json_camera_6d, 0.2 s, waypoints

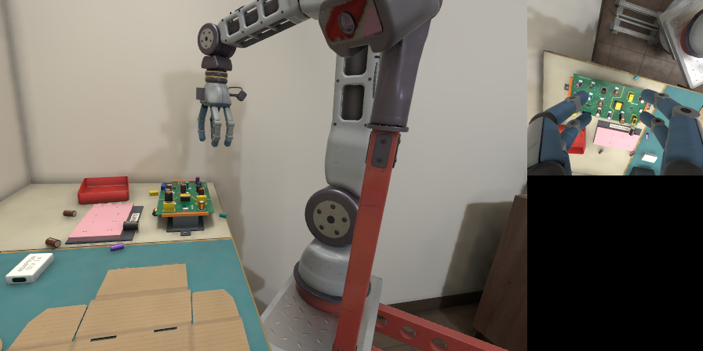R -138 -104 793, -8 96 26, 53 26 -81, 74, tips 18 -45 147, 18 45 147, -18 45 147, -18 -45 147. Base. Camera 1129, 8 -96 -26
{"arm": {"position": [-0.138, -0.104, 0.793], "rotation": [0.844, -0.076, 0.530, 0.530, 0.257, -0.808], "gripper": 0.074, "thumb": [0.018, -0.045, 0.147], "index": [0.018, 0.045, 0.147], "middle": [-0.018, 0.045, 0.147], "ring": [-0.018, -0.045, 0.147]}, "base": [0.000, 0.000, 0.000]}

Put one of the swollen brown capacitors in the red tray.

{"arm": {"position": [-0.141, -0.105, 0.790], "rotation": [0.860, -0.040, 0.509, 0.499, 0.273, -0.822], "gripper": 0.062, "thumb": [0.018, -0.037, 0.146], "index": [0.018, 0.032, 0.146], "middle": [-0.018, 0.032, 0.146], "ring": [-0.018, -0.032, 0.146]}, "base": [0.000, 0.000, 0.000]}
